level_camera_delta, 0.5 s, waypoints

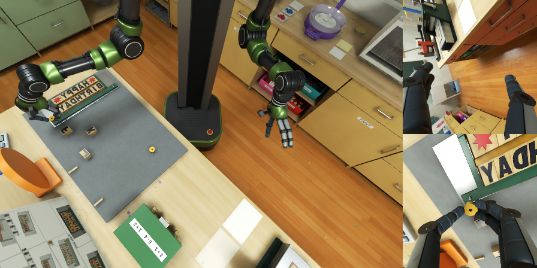R -572 803 408, 0 100 0, 90 0 44, 17, tips 0 -18 145, 12 17 146, -12 16 146. L 381 693 305, 15 62 -77, -11 78 61, 126, tips 0 75 145, 12 -74 147, -12 -74 147. Base. Camera 869, 10 91 41, 99 -10 0

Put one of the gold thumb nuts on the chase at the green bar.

R496520508500500500485t500505498i500496498m500496498 L500500500i500500500m500500500 B500500500
